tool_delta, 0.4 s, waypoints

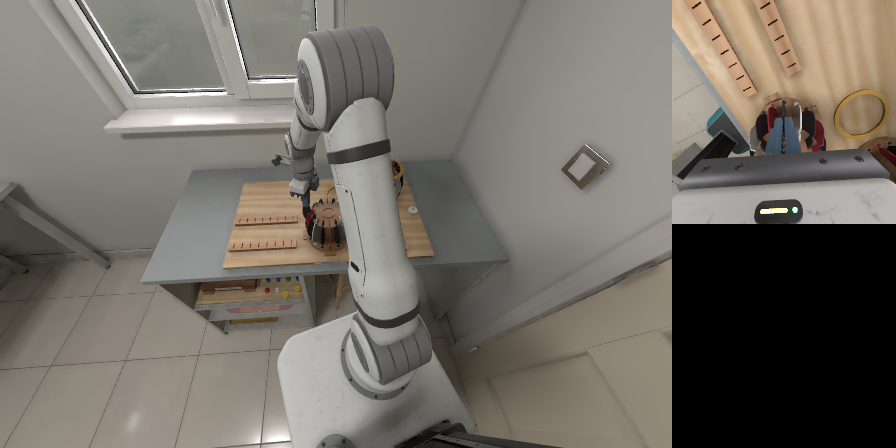R -101 593 563, -3 100 0, 30 0 95, 2. Base. Head -20 52. Camera 760, 0 78 62, 100 0 0

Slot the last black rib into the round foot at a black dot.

R498501512500500499498 B500500500
